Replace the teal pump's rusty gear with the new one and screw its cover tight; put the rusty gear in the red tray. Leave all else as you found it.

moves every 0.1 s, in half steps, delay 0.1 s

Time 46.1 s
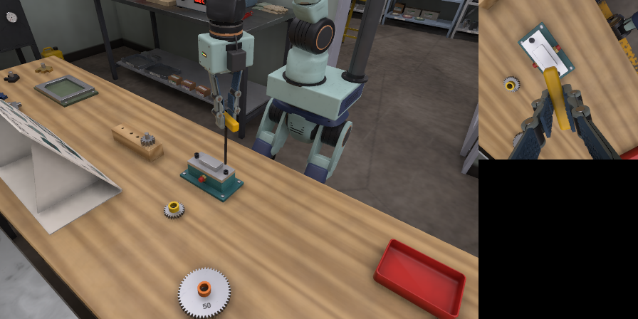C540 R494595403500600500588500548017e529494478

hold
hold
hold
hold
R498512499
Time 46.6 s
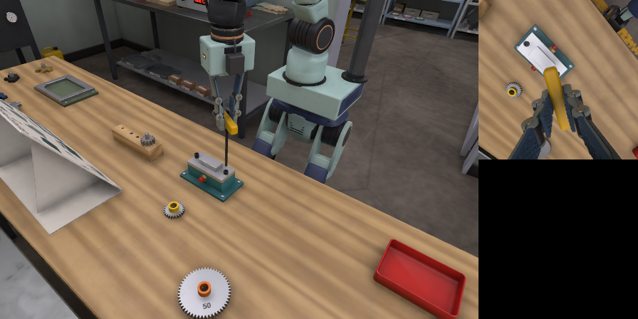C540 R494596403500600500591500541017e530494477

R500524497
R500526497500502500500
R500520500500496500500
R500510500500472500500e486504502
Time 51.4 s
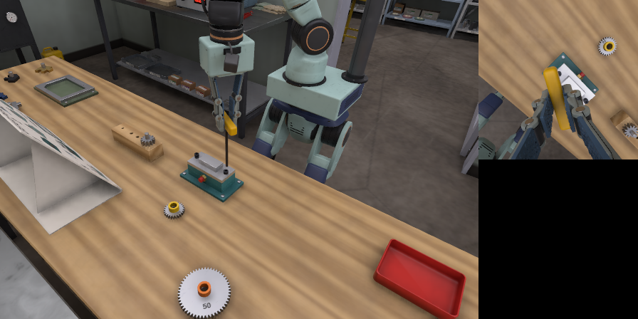C540 R494596402500600500402500482017e512500484

R498498499500616500500e531486489
R500500500500618500500
R499500502500616500500
R500498500500616500500
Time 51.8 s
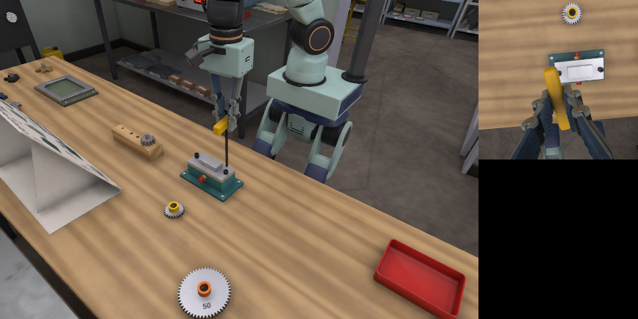C540 R494596402500600500424500565017e519497481

R500498500500618500500e517494491
R497500500500618500500
R499500502500616500500
R502500501500616500500
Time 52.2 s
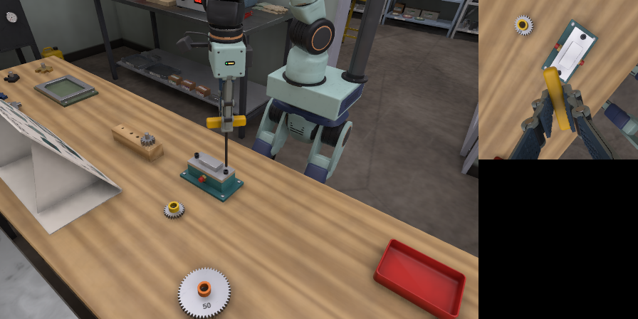C540 R493596402500600500502500600017e524496479

R500500500500612500500
R500500500498582499500
R500498500500544500500
R500498500500520500500
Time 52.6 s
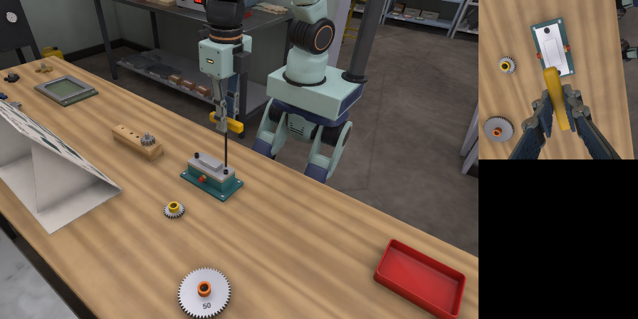C540 R493596402500600500563500577017e527495478

hold
hold
hold
R500514503500498500500
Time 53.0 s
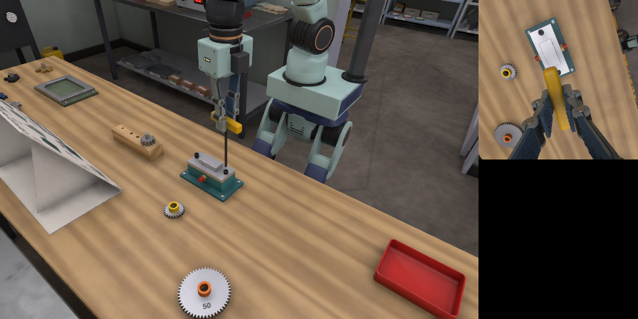C540 R493596402500600500570500571017e527495478

R501526506
R499526504500498500500
R500520503500494500500
R500512500500472500500
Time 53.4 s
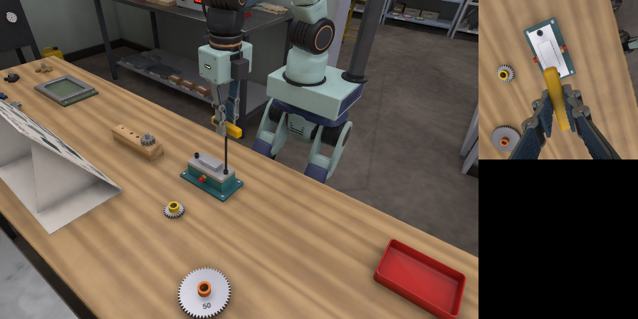C540 R493600403500600499569500573017e526496477

R500504500500444500500e482504504
R500504497502416501500
R500504497500394500500
R501504498500384500500
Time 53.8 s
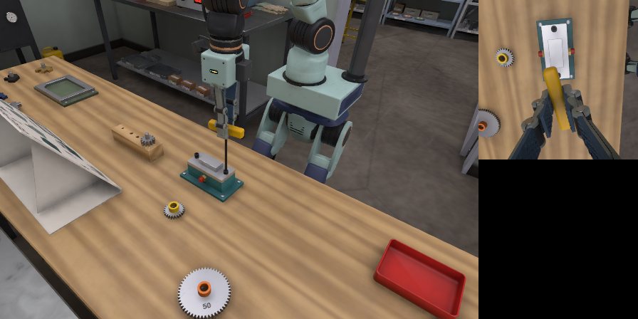C540 R493601403499600500526500597017e523497478

R501504498500382500500e470510512
R501504498500380500500
R500504500501382498500
R501504498501382498500
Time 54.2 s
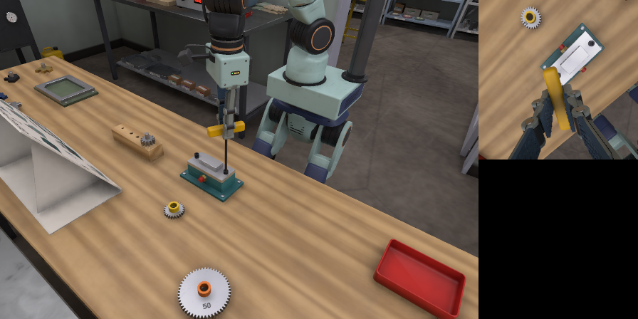C540 R493601402499600500451500587017e518498480

R503504500500380500500e465516516
R502504501500382500500
R502504501500382497500
R500504500501380498500
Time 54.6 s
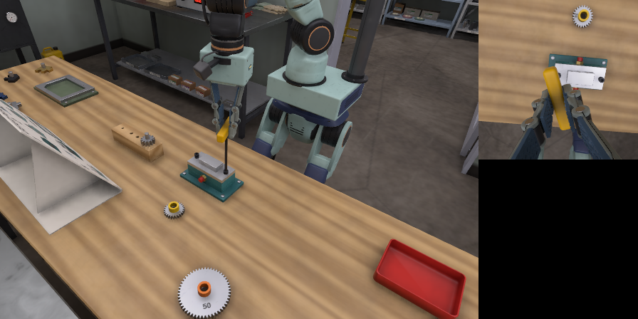C540 R493601402499600499402499517017e512501483

R502504501501382498500e453526514
R502504501501382498500
R502504501501380498500
R502504501501380498500e450536514
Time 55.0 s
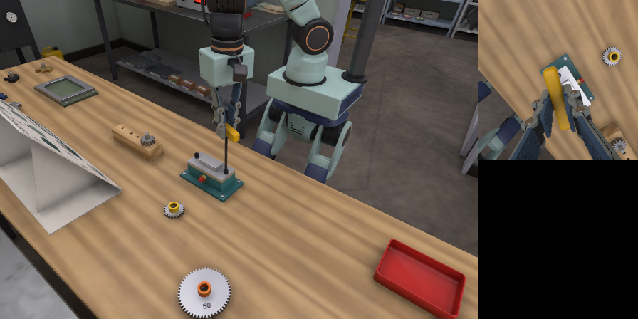C540 R494601402499600500432499426017e502507486

R500504503500380497500
R500504503500382497500
R502504501500380497500e451544510
R502504501501382498500
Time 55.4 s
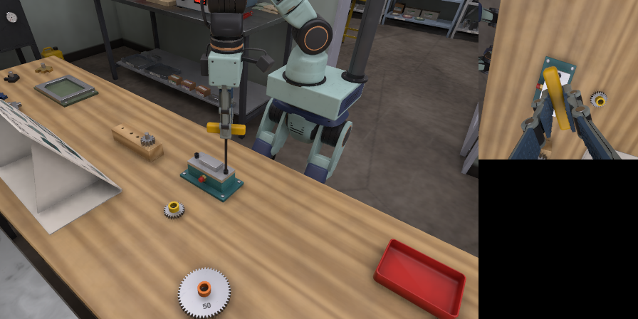C540 R493601403499600500516500401017e492515489

R500504500501382498500
R502504501500380497500e458552505
R500504500500384497500
R500504500500404497500
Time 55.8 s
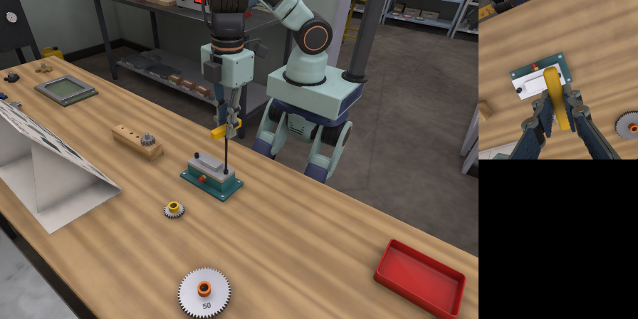C540 R493601403499600500586501449017e484524490

R500502500498428499500e476534501
R502496501
R501488498500502497500
R501480498501540498500
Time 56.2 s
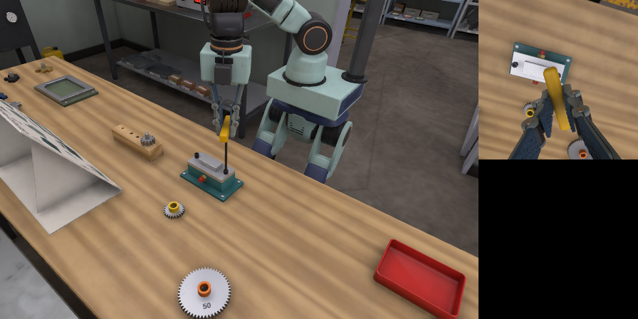C540 R493601403499600500599500489017e481528490

R503482500500572500500
R502488501500596500500e529460505
R500492500500610500500e532460502
R500492500500618500500
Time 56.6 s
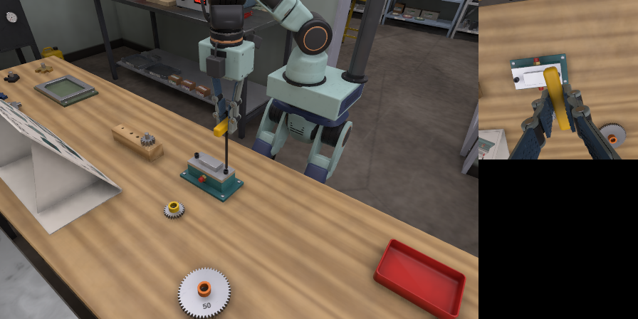C540 R494597403500600500576500435017e488519490

R500492500500616500500
R500494500500616500500
R500498500500616500500e542464492
R500500500500618500500
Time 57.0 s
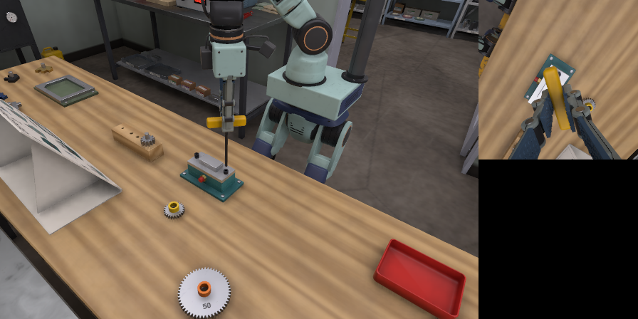C540 R494596403500600500497500400017e498509489

R500500500500616500500
R498498499500616500500
R498498499501616498500e538476487
R498498499498616499500
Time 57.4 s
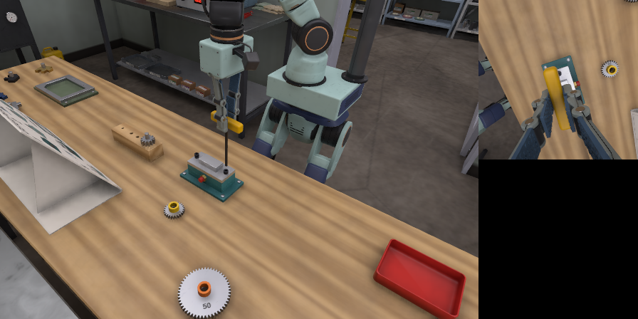C540 R494596403500600500427500432017e505504487

R498500499500618500500
R500498500500618500500e533484488
R500500500500618500500
R499500502500618500500
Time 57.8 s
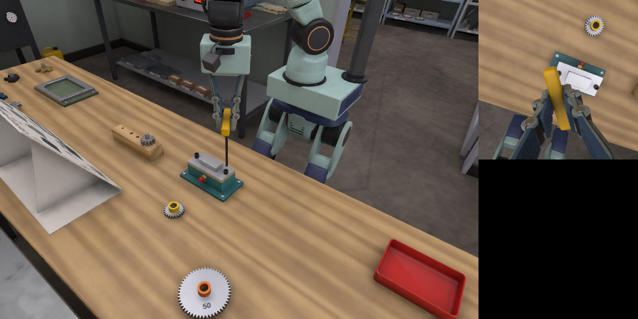C540 R494596402500600500401500513017e513500484

R500498500500616500500
R500498500500618500500
R500500500498616499500e519494492
R500500500498616499500
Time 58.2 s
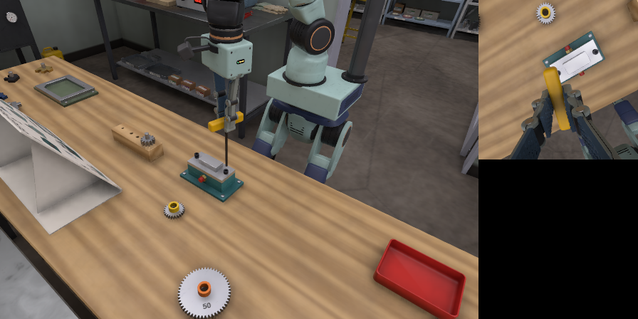C540 R493596402500600500458500591017e521497481

R499500502500618500500
R500500500500616500500
R500498500500610500500
R499498502500580500500
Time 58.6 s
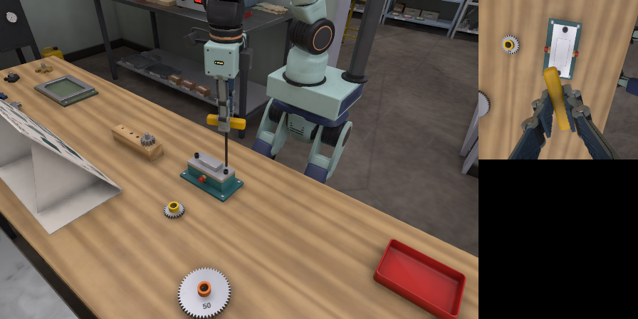C540 R493596402500600500533500594017e525496479

R500500500500546500500
R500500500500520500500
R500500500
hold
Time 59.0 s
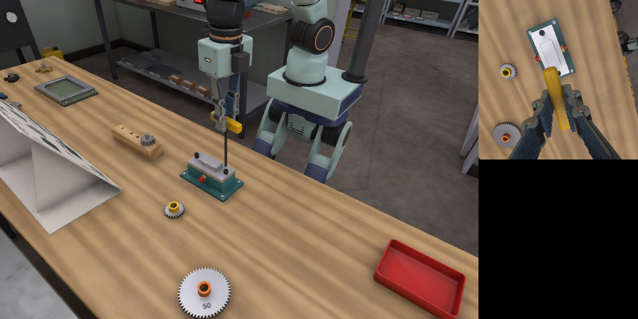C540 R493596403500600500569500573017e527495478

R500500500500500500500
R500502500
R502512501
R500522503
R500524503
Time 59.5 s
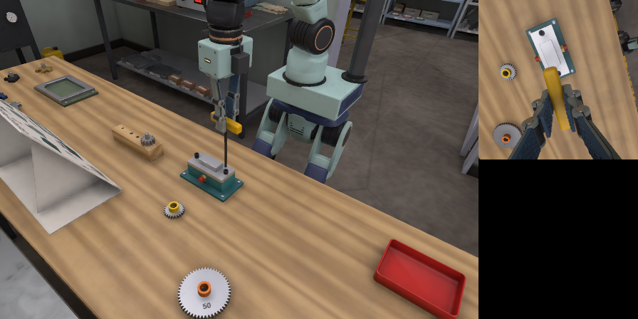C540 R493597403500600500569500572017e527495478

R500520500500496500500e486504499
R500510500500474500500
R500504500500446500500
R500504497500414500500
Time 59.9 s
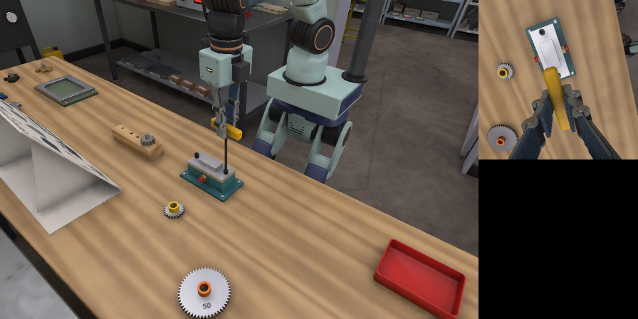C540 R493601403499600500558501581017e524496478

R500504497500392500500
R500504497501382498500
R501504498500382500500e470510512
R503504500498382499500
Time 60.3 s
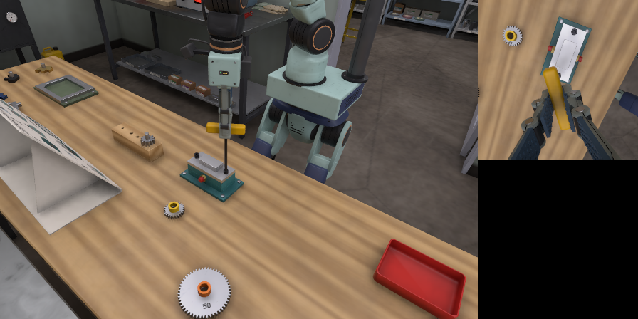C540 R493601402499600500482500598017e520498479

R501504498500382497500
R501504498501382498500
R503504500501380498500e463516514
R502504501498382499500
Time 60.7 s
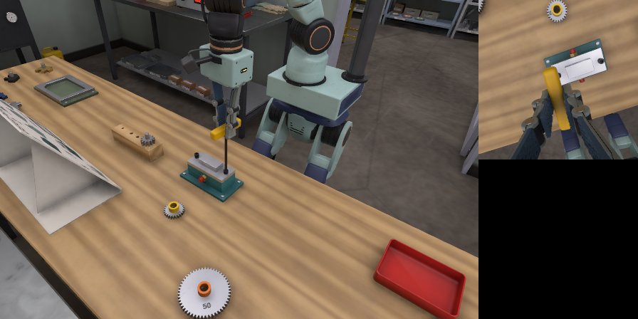C540 R493601402499600500413499548017e513500482

R502504501500380497500
R503504500501380498500e455524515
R503504500500380500500
R502504501498380499500
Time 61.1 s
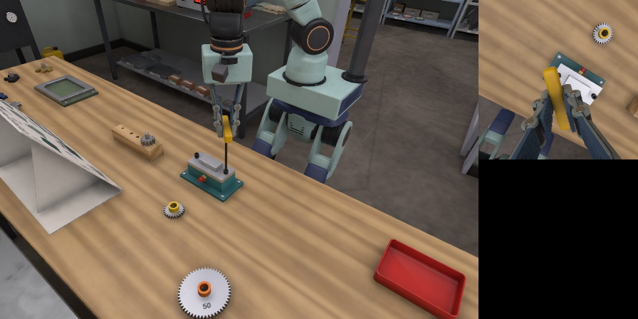C540 R494601402499600500407499462017e505504485

R502504501500380497500e449536516
R500504500501380498500
R500504500501382498500
R500504500498382499500e450542512
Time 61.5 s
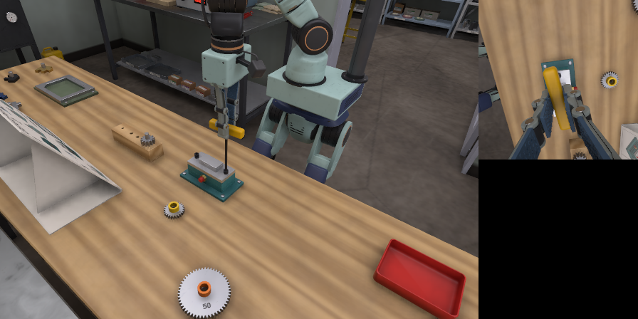C540 R494601402499600500471500404017e496511488

R502504501498382499500
R500504500500380497500
R500504500500382497500e456550504
R500504500498380499500
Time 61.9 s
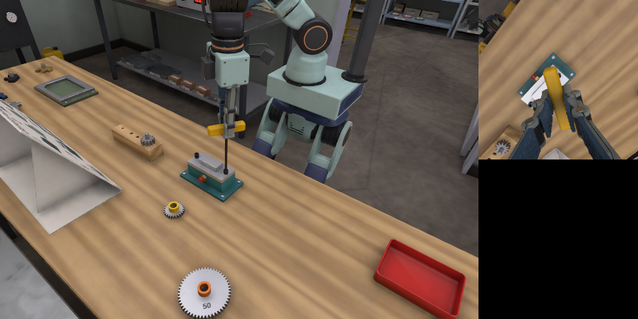C540 R494600403499600500546500411017e489518489

R500504500498386499500
R501504498498402499500e470544499
R501502498498428499500
R501496498
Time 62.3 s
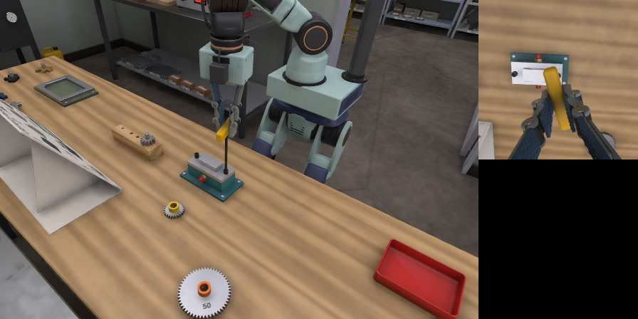C540 R493600403499600500597501474017e482527490

R501486498500502497500
R501480498498540499500
R502484501500572500500e519470505
R500490503500598500500e527462501
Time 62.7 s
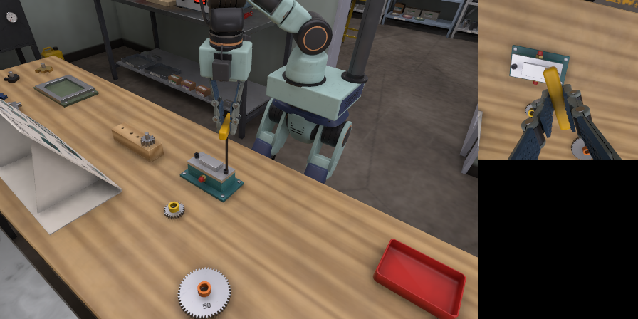C540 R493598402500600499595500468017e483525490

R500492500500610500500e534456499
R500492500500614500500e540454498
R501492498500618500500e541454497
R501494498501618498500e542458495
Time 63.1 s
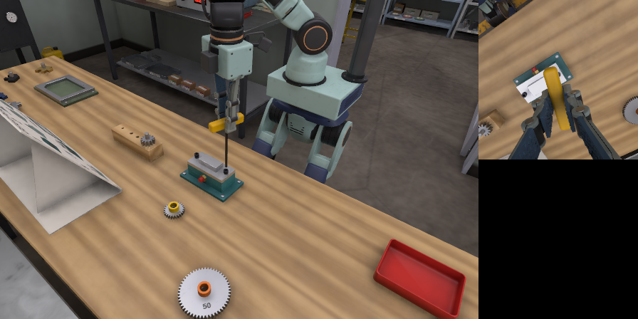C540 R494596403500600500550500414017e489517490

R500498500501618498500
R497500500500618500500
R498498499500616500500e545466492
R500498500500616500500
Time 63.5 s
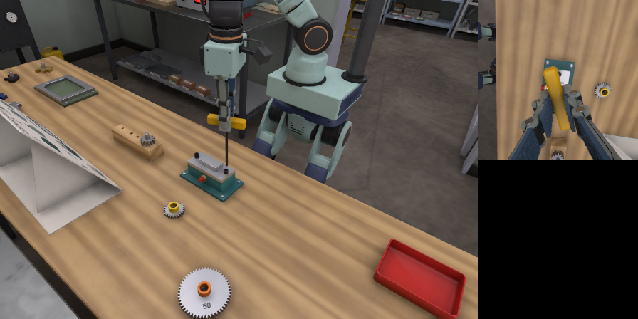C540 R494596402500600500454500411017e502507488

R498500499500618500500
R500498500500618500500e538476487
R500498500500616500500
R498500499500618500500
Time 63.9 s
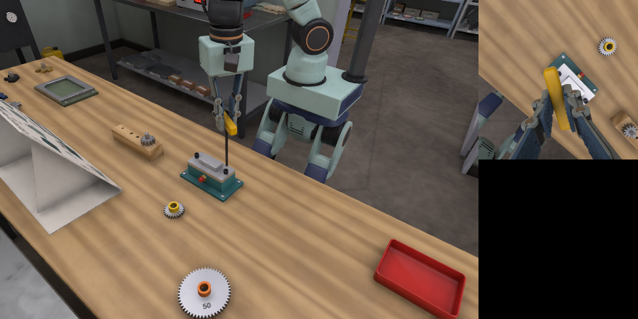C540 R494596402500600500405500469017e509502486

R500500500500616500500
R498498499500616500500e529488489
R499498502500618500500
R499500502500616497500
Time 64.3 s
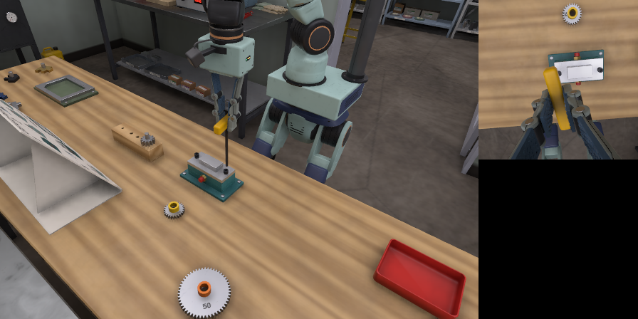C540 R494596402500600500417500555017e516498483

R500500500498616499500
R498500499500616500500
R500498500500618500500e517496491
R500500500500618500500
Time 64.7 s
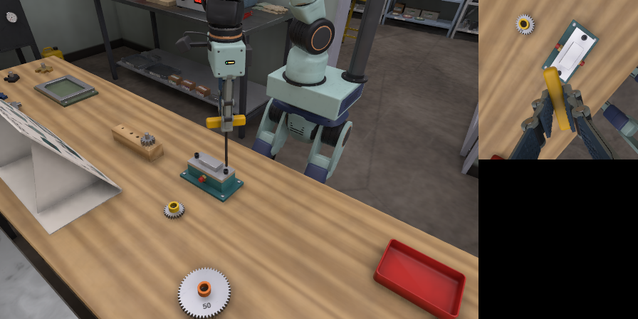C540 R493596402500600499501501600017e523496480

R500500503500610500500
R500498500500580500500
R500498500500546500500
R499500502500520500500
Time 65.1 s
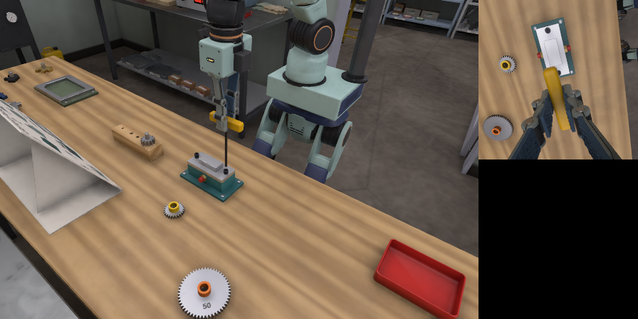C540 R493595402500600500565501576017e526495478

R500500500500506500500
R500500500
hold
R500502500
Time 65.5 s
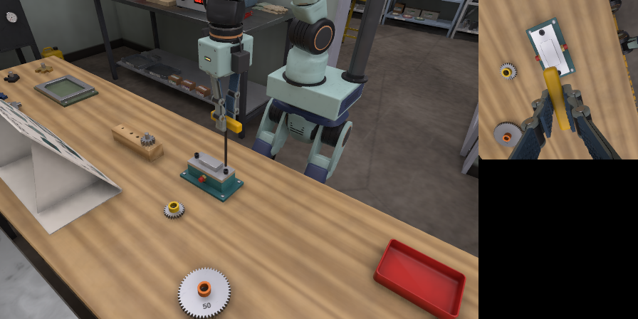C540 R493596402500600500569500572017e526495478

R500512503
R501524506500498500500
R499526504
R499520502500494500500
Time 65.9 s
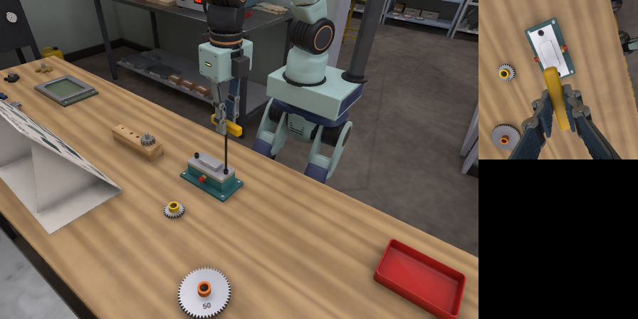C540 R493600403500600499568501573017e525496478

R500510500500472500500
R500504500500444500500
R500504497500414500500e477506507
R500504497502394501500
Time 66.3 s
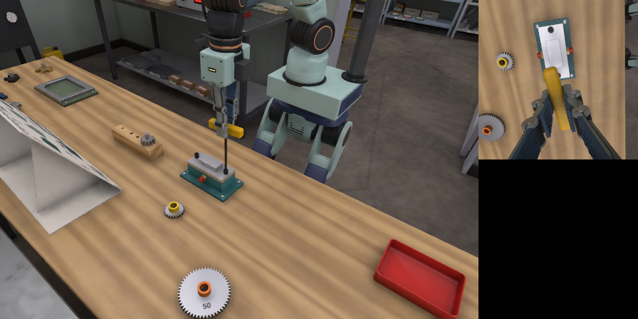C540 R493601403500600499544501590017e524496478

R500504497500384500500
R501504498500382500500
R502504497500382500500e467512512
R501504498501382498500
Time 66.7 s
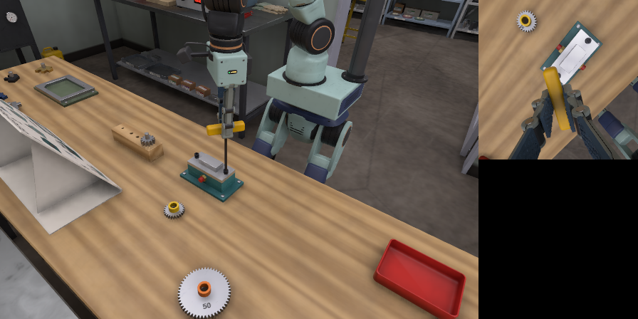C540 R493600402499600500460500592017e519498480

R501504498501380498500
R503504500501380498500
R503504500500382500500e460520515
R502504501500380497500
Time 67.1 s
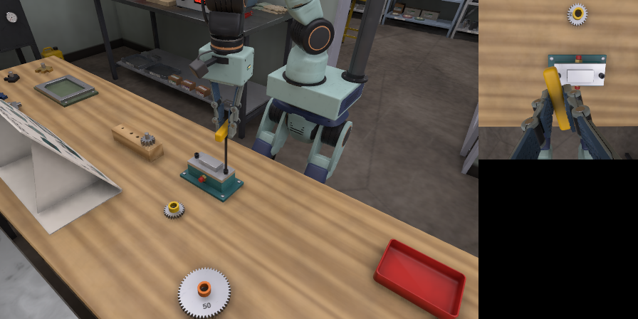C540 R494600402499600500401499515017e511501483

R502504501500382497500
R502504501501382498500
R502504501500382500500e452532513
R502504501501382498500
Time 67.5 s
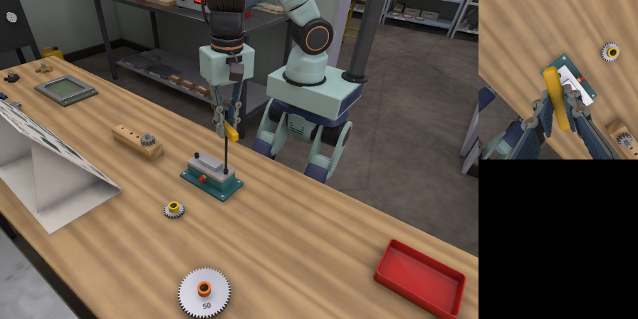C540 R494600402499600500419499441017e505505486

R500504503500382497500
R500504503501380498500e452540513
R502504501500380500500
R500504500501382498500
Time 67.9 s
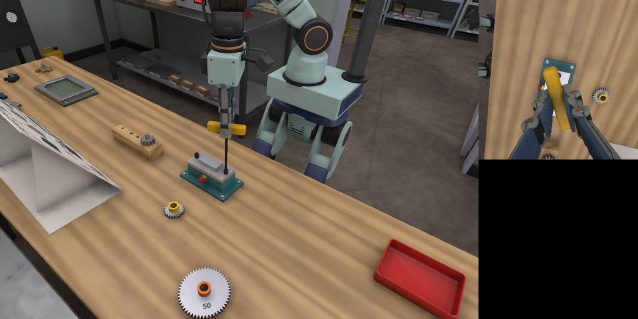C540 R494600403499600500505500400017e493514489

R500504500500380497500e452550506
R499504502500382497500
R499504502498380499500
R500504500500384500500e463550502
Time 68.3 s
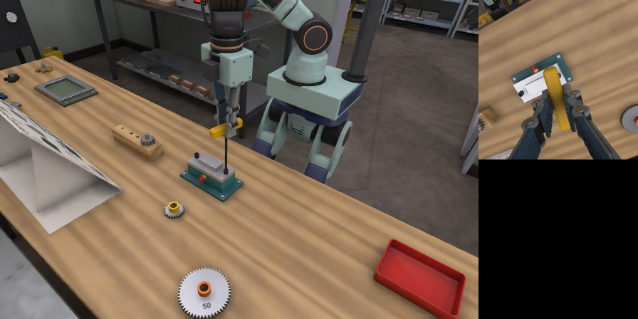C540 R493600403499600500582500442017e484523490

R501506498500404500500
R501504498500428497500
R500496500
R500488500500500497500
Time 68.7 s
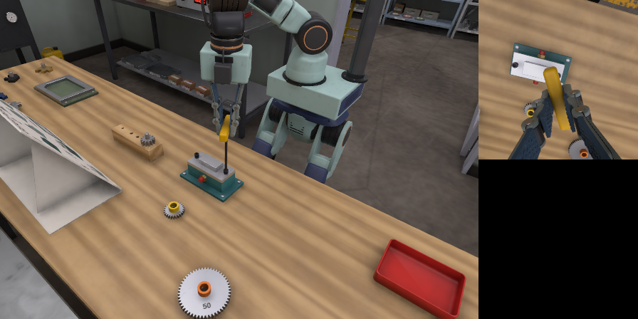C540 R493600403500600500600500491017e480529490

R503482500500540500500
R503482500500572500500e520470503
R500488500500596500500e528464504
R500492500500610500500e533456503
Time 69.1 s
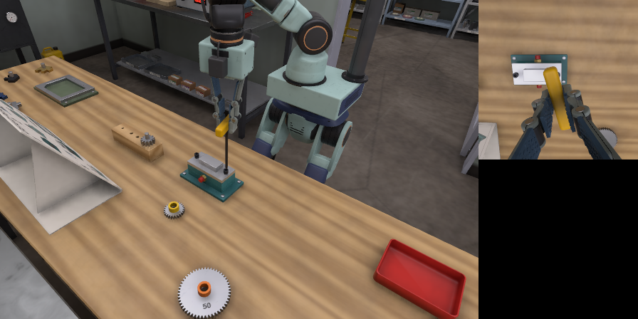C540 R493597403500600500584500445017e484524490

R502492501500616500500e537452501
R501492498500618500500e541454499
R500496500500618500500e544458496
R500498500500616500500
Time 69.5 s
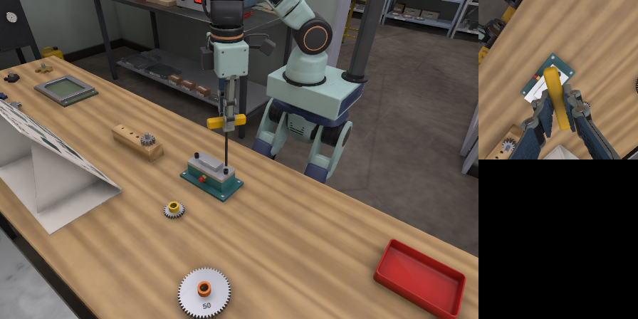C540 R494596403500600500521500402017e491516490

R500498500500616500500
R498498499498616499500
R498498499498616499500e539470490
R500498500501618498500
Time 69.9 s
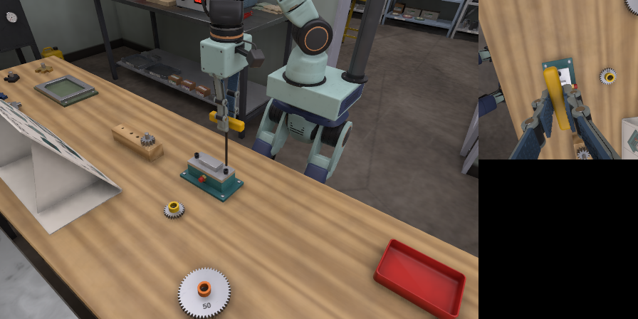C540 R494595402500600499429500430017e503505488

R500500500501618498500
R498500499500618500500
R500498500500614500500e535482487
R498498499500616500500
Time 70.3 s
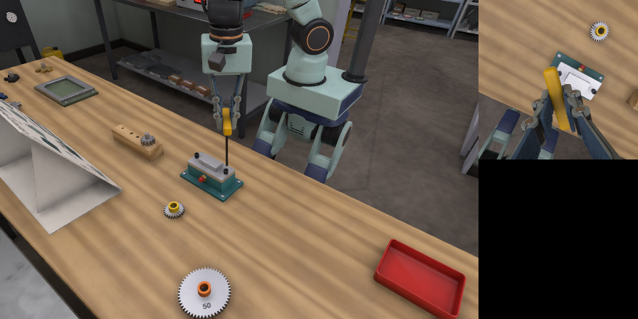C540 R494596402500600500401500511017e512500485

R497500500500616500500
R500500500500616500500
R500500500500616500500e524490489
R499498502500618500500
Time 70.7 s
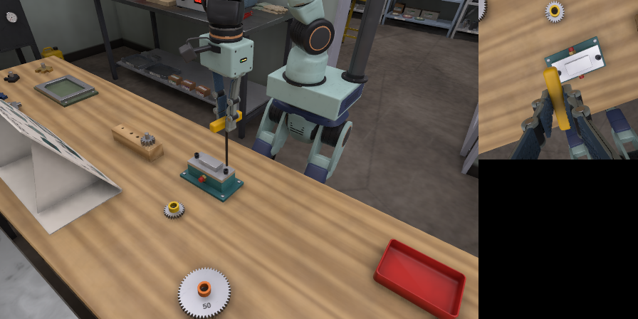C540 R493596402500600500437500577017e518498482

R499500502500618500500
R500500500500618500500
R500500500500616500500
R499498502498610499500e514496496
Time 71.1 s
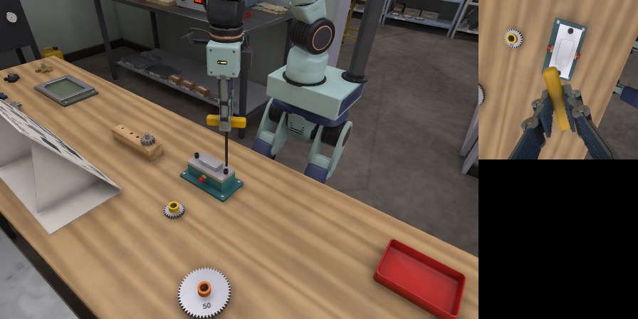C540 R493596402500600500531500595017e524496479

R499498502498582499500
R499500502500544500500
R501500498500518500500
R501500498500506500500
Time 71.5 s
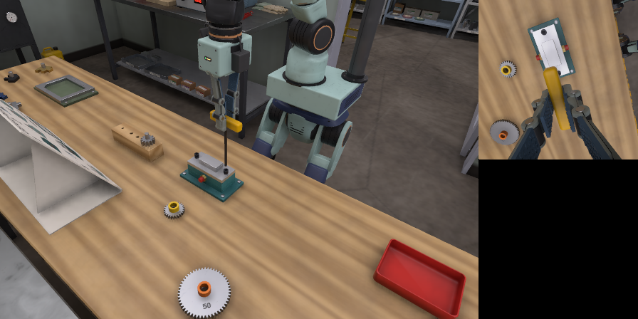C540 R493596402500600499567500574017e526495479

hold
hold
R500512503
R499522504500498500500
